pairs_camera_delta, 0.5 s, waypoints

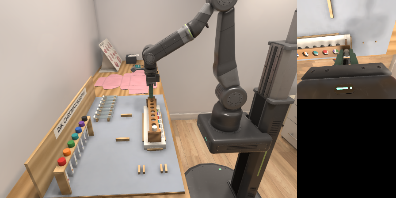R 14 -24 973, 3 89 46, -3 -46 89, 19. Base. Camera 539, -3 -89 -46

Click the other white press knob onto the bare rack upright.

position x=+1 y=+9 z=+5 grip=-19 | base forward=+0 left=+0 turn_left=+0.0
